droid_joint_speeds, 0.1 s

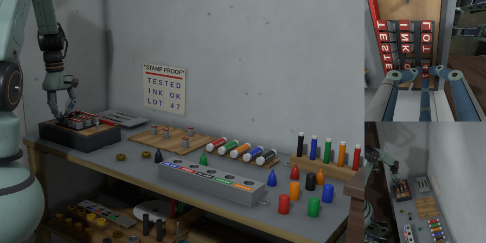R joints -45 19 120 -18 37 -102, 280 272 85, 3 -7 -100, -95 32 -5, 14, tips 0 -15 146, 14 8 146, -12 7 146. Torso joints 239. Base. Camera -409 -1071 517, 65 70 -29, 74 -68 1

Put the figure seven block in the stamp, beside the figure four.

[0.00, 0.00, 0.00, 0.00, 0.00, 0.00, 1.00, 0.000, -0.032, 0.010, 0.036, 0.030, 0.024, -0.031, 0.016, 0.019, 0.000, 0.000, 0.000, 0.00]
